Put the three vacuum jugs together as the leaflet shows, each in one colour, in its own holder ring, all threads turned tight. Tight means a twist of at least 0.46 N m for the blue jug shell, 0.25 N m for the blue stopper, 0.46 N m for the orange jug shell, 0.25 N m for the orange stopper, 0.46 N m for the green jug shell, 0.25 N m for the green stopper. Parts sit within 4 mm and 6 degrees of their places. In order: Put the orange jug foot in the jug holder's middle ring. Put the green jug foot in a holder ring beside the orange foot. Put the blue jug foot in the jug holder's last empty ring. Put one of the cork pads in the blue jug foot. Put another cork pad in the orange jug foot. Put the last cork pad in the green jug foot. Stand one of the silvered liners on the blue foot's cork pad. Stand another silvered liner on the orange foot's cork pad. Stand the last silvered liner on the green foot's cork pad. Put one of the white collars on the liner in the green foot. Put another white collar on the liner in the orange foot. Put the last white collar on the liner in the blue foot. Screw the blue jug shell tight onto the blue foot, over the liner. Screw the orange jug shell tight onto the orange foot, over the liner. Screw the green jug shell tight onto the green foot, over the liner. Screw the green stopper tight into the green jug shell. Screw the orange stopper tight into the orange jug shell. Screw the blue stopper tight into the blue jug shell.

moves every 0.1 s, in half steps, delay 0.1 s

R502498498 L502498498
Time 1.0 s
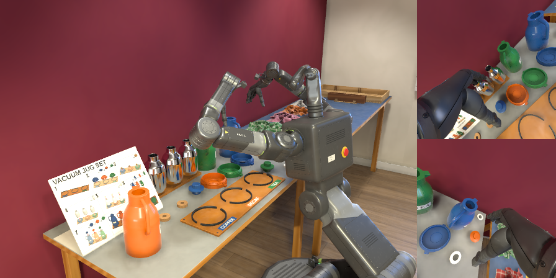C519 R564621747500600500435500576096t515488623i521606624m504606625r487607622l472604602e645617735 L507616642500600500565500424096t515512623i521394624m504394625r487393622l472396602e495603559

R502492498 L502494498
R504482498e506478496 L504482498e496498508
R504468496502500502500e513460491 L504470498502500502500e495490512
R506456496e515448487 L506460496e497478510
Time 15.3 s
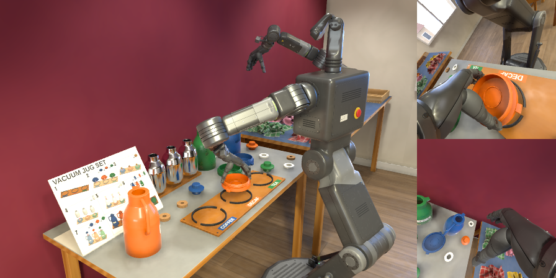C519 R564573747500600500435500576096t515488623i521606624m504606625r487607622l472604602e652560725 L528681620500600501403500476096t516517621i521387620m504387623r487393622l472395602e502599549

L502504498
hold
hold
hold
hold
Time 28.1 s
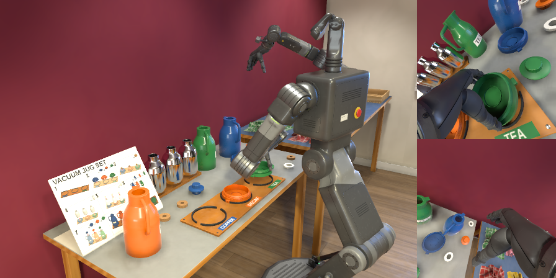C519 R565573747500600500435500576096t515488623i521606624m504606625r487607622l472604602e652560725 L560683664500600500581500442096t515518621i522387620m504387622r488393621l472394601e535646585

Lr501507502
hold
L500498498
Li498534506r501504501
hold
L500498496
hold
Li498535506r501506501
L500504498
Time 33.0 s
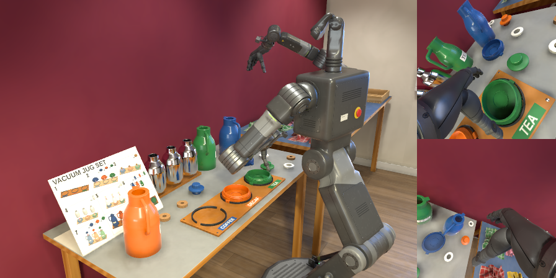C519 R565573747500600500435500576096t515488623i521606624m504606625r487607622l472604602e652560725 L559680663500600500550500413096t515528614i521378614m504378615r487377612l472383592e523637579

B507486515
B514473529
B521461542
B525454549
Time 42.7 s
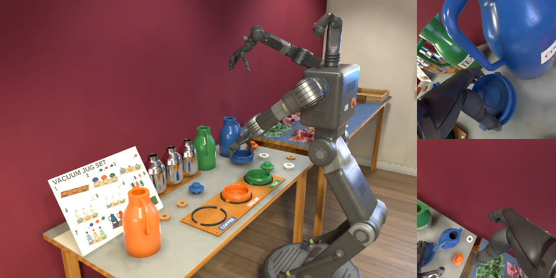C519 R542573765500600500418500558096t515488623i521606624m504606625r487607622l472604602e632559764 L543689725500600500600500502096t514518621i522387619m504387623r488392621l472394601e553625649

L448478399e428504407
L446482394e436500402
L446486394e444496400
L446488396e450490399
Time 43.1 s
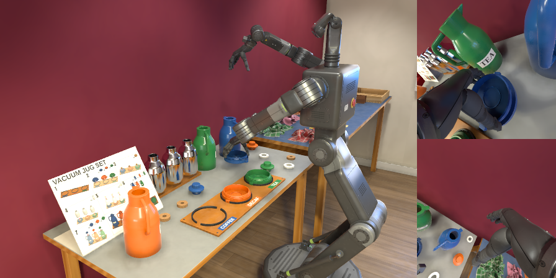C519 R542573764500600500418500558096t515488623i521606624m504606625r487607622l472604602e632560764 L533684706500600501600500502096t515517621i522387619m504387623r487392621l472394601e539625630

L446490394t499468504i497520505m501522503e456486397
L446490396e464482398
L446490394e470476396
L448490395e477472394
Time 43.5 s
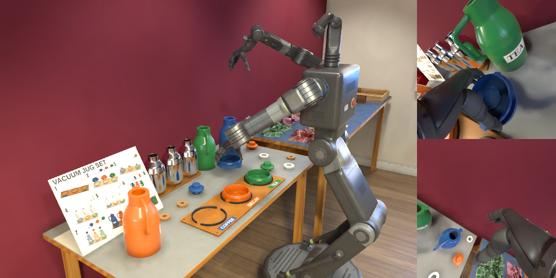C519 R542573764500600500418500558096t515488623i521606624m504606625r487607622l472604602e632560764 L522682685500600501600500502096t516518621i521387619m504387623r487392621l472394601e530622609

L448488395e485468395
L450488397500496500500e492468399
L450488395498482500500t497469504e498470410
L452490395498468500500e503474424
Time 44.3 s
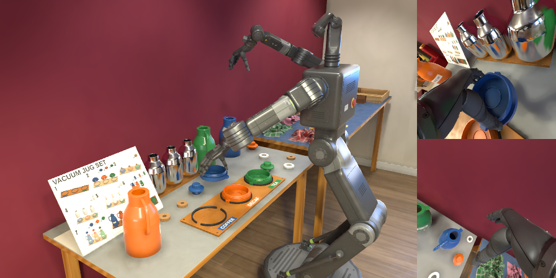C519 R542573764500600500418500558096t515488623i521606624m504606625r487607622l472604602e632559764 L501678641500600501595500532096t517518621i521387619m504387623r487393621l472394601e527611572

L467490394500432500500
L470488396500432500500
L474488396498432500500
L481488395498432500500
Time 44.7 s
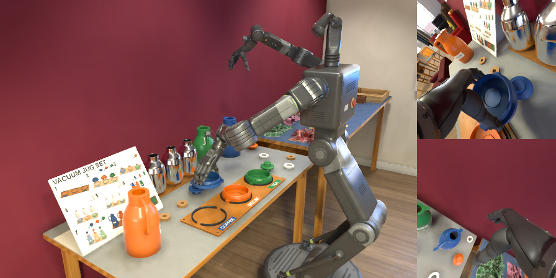C519 R542573764500600500418500558096t515488623i521606624m504606625r487607622l472604602e632559764 L494677619500600501569499572096t517518621i521387619m504387623r487393621l472394601e530607563

L491488393498434500500t496469504m502523503r502509502
L501490390498436500500
L515494389498440500500t495469504r502503501e519466451
L525500393500444500500
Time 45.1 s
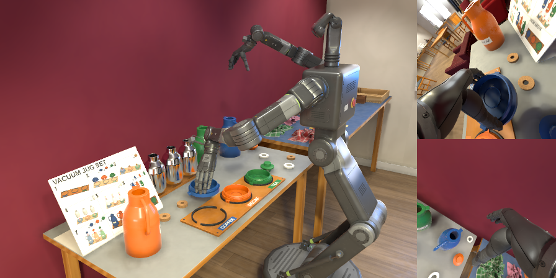C519 R542573764500600500418500558096t515488623i521606624m504606625r487607622l472604602e632559764 L491675597500600500528500596096t517518621i521387619m504388624r487393621l472394601e533603555

L527516416500456500500i498521505r502510503
L522532439500468500500
L514538463498478500500r501508502
L507532482498486500500t496469504r501504501
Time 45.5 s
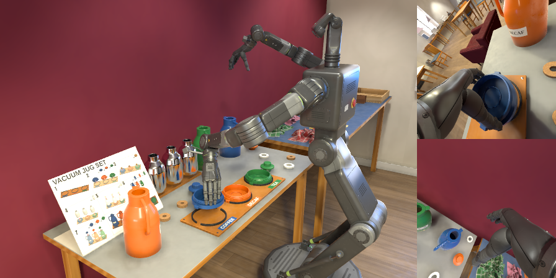C519 R542573764500600500418500558096t515488623i521606624m504606625r487607622l472604602e632560764 L496679578500600501495499600096t516518621i521387619m504388624r488393622l472394601e537598547

L504518496
L504504500500498500500
hold
hold
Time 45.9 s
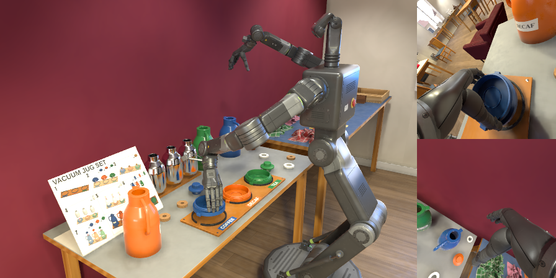C519 R542573764500600500418500558096t515488623i521606624m504606625r487607622l472604602e632560764 L497684576500600500489500599096t516518621i521387619m504387624r487392621l472394601e537600548

hold
hold
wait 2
L502496502
L504494504
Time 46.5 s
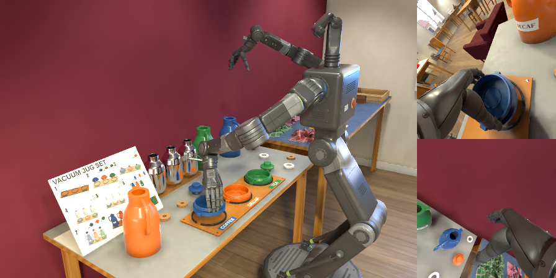C519 R542573764500600500418500558096t515488623i521606624m504606625r487607622l472604602e632560764 L497684576500600500489500599096t516518621i521387619m504387624r487392621l472394601e537600548

hold
Lt497469504r502506501
hold
hold
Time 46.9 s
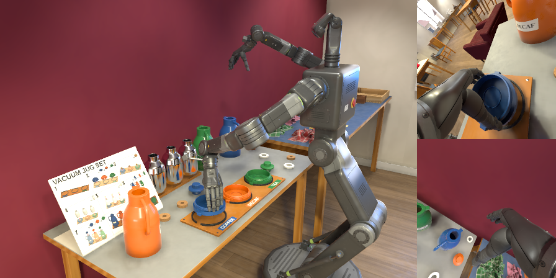C519 R542573764500600500418500558096t515488623i521606624m504606625r487607622l472604602e632560764 L497683576500600500489500599096t516518621i521387619m504387624r488392621l472394601e537600548

L502508502500502500500r501508502
L502520502
L502530502500504500500
L500532504500504502500
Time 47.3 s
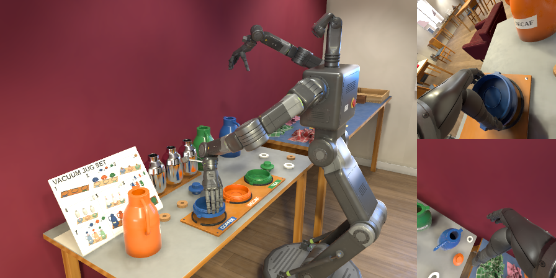C519 R542573764500600500419500558096t515488623i521606624m504606625r487607622l472604602e632560764 L497686577500600500489500599096t516518621i521387619m504388624r487393621l472394601e537602549

L502530502500504502500
L502526500
L502518500
L502512500
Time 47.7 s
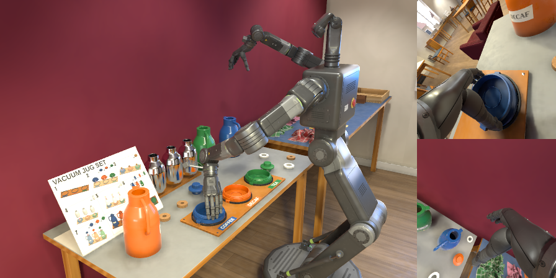C519 R542573764500600500418500558096t515488623i521606624m504606625r487607622l472604602e632560764 L496693577500600500492500600096t516518621i521387619m504388624r487393621l472394601e537605551

hold
L504500502
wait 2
Lt500484504i498510503m501512502r501504501
Lt500501500i500500501m500500501r500500501
Lt500501499i500499499m500499499r500499499l500499499
Lt499501499i500499499m500498499r500498499l500498498
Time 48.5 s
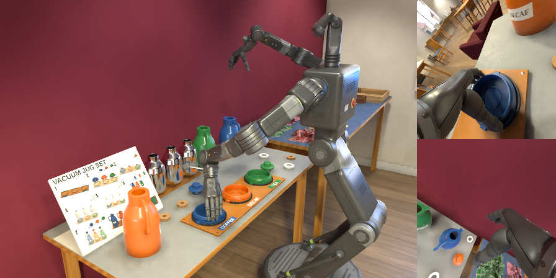C519 R542573764500600500418500558096t515488623i521606624m504606625r487607622l472604602e632560764 L496694577500600500492500600096t517520620i522385619m504386624r487392621l472394601e537606551

Lt499501499i500498498m500498498r500498498l500497498
Lt499502498i500497498m500497498r500497498l500496498
Lt499507495i499490492m500492493r500492495l500490492
L502498500t500509494i499489492m500491492r500488492l500492494
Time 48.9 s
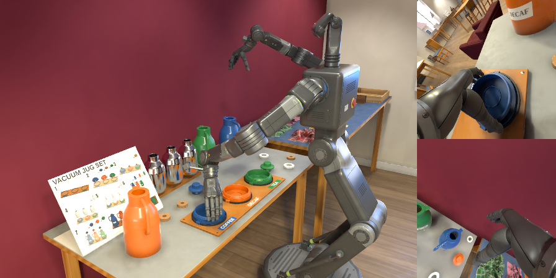C519 R542573764500600500418500558096t515488623i521606624m504606625r487607622l472604602e632560764 L496695577500600500492500600096t516522618i522382616m504383621r487389619l472390599e537606551

Lt500506496i500492495m500494494r500491494l500494495
Lt499502498i500499500m500499498r500494496l500496496
Li500502502
Li500504503m500501501
Li500504503l500499499
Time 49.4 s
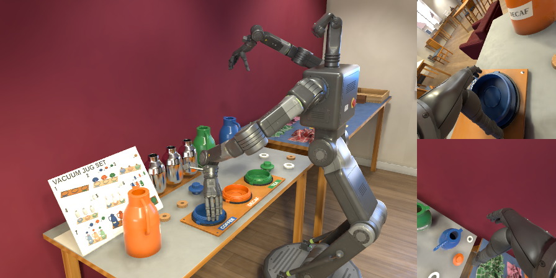C519 R542573764500600500418500558096t515488623i521606624m504606625r487607622l472604602e632560764 L496695577500600500492500600096t515529613i521374611m504377614r487377612l472382591e537606552

hold
hold
L502482500
L502466500
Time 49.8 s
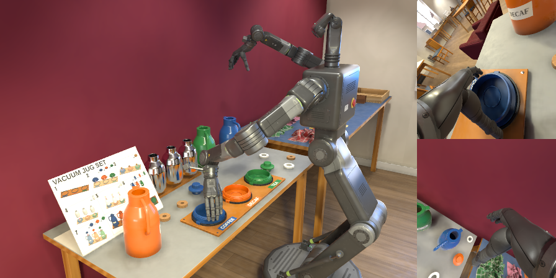C519 R542573764500600500418500558096t515488623i521606624m504606625r487607622l472604602e632560764 L496695577500600500492500600096t515529613i521378613m504377615r487377611l471381591e537606551

L502446500
L502434500
L502440500
L504456500
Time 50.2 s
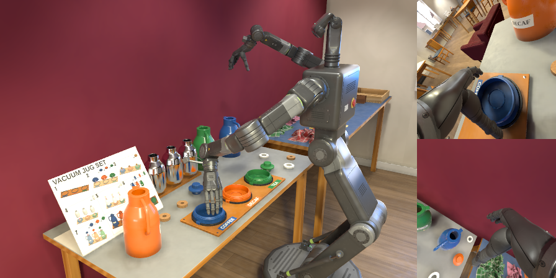C519 R542573764500600500418500558096t515488623i521606624m504606625r487607622l472604602e632560764 L496685577499600500492500600096t515529613i521378613m504377615r487377611l471381590e537602548

L502476500
hold
L502496500
hold
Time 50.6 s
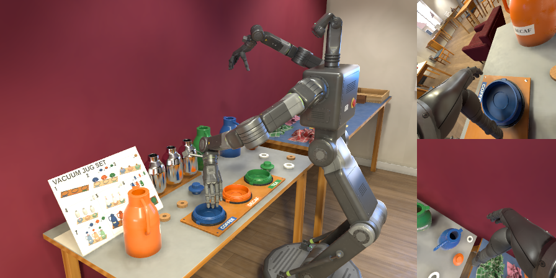C519 R542573764500600500418500558096t515488623i521606624m504606625r487607622l472604602e632560764 L496680577500600500492500600096t515529613i521378613m504377615r487377611l471381590e538599547

hold
B499503500
B494512500
B488524499
B482536499
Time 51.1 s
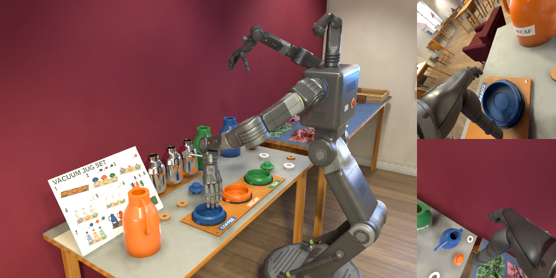C519 R542574763500600500419500558096t515488623i521606624m504606625r487607622l472604602e632560762 L496679576500600500492500600096t515529613i521378613m504377615r487377611l471381590e537599545

B478545499
B475550500
B475550500
B476547499
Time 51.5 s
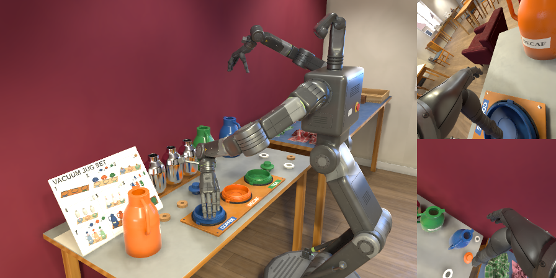C519 R539573741500600501419499558096t515488623i521606624m504606625r487607622l472604602e629559742 L493680554500600500492500600096t515529613i521378613m504377615r487377611l471381590e534599524

B480540499
B485531499
B491518499
hold
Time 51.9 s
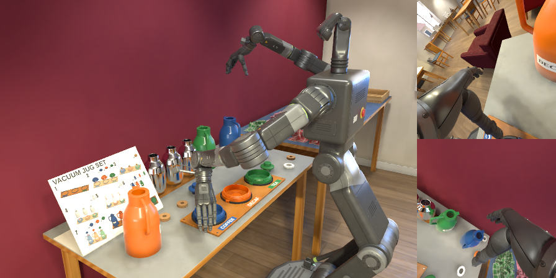C519 R536573721500600501419499558096t515488623i521606624m504606625r487607622l472604602e626560722 L489680535500600501492499600096t515529613i521378613m504377615r487377611l471381590e530599505

hold
hold
hold
hold
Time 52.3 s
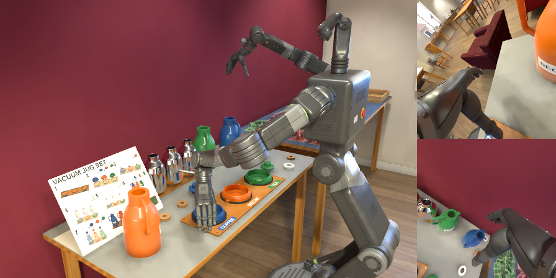C519 R536574722500600500419500559096t515488623i521606624m504606625r487607622l472604602e627560721 L489679535499600500493500600096t515529613i521378613m504377615r487377611l471381590e530599504

hold
hold
hold
hold
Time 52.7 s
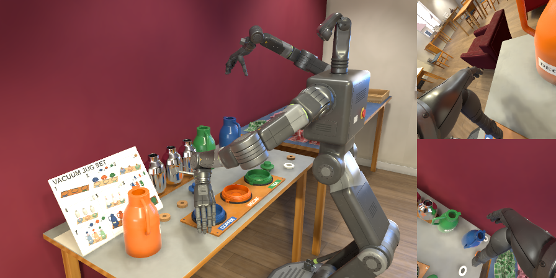C519 R535573720500600500419500558096t515488623i521606624m504606625r487607622l472604602e626560720 L489680533500600500492500600096t515529613i521378613m504377615r487377611l471381590e530599503

hold
L501498516500504500500
L498502534500512500500
L496504564500526500500
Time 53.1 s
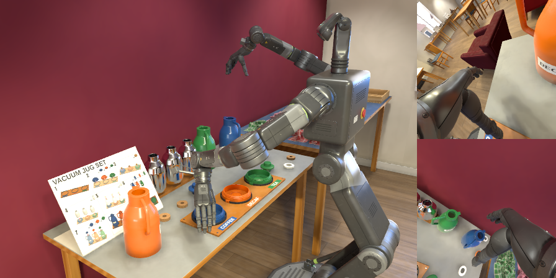C519 R536573721500600500419500558096t515488623i521606624m504606625r487607622l472604602e626560720 L489680535500600500493500600096t515529613i521378613m504377615r487377611l471381590e530599504

L495506588500538500500
L485508609500554500500
L473510615500566502500
L451512611500576502500
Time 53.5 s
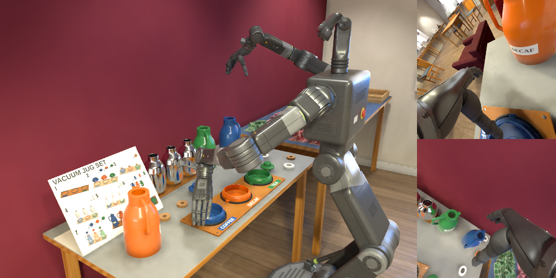C519 R536573721500600500419500558096t515488623i521606624m504606625r487607622l472604602e626560720 L487681551500600500519500598096t515529613i521378613m504377615r487377611l471381590e526606512

L430512594500578500500e479510549
L405510572502578500500e480496537
L393510549502574502500e484492527
L392508531500562502500e487494523
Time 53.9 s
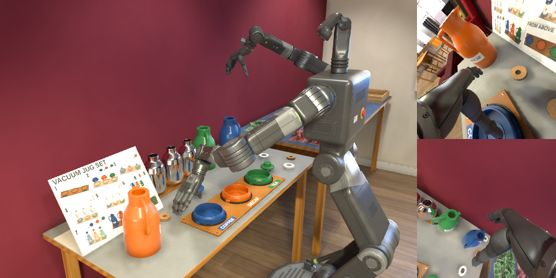C519 R536573721500600500419500558096t515488623i521606624m504606625r487607622l472604602e626560720 L473684571501600500568499574096t515529613i521378614m504377615r487377611l471381590e522609523

L403506520500550502500
L427504511502532502500
L451500507502518502500
L476498502502508502500
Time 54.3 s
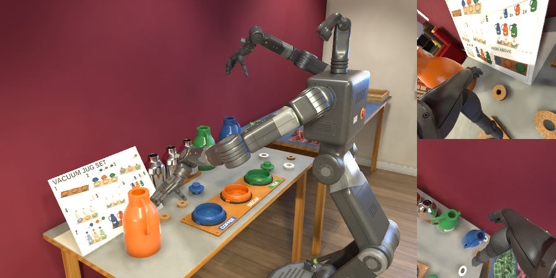C519 R536573721500600500419500558096t515488623i521606624m504606625r487607622l472604602e626560720 L453687577501600499590499544096t515529613i521378614m504377615r487377611l471381590e519609528

hold
hold
L502498498
hold
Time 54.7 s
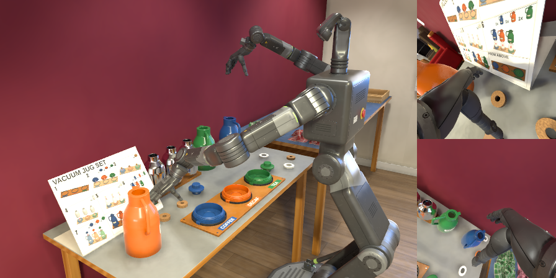C519 R536573721500600500419500558096t515488623i521606624m504606625r487607622l472604602e626560720 L449687577500600500591500541096t515529613i521378614m504377615r487377611l471381590e519609530

Li500501501
Lt500496503i501504504m501503502r500508503l500502502
Lt502491506i502511508m501508505r500541505l501522514
Lt500487508i502513509m502513508r502575481l505558511
Lt500487507i502513507m502513508r502569456l507574483
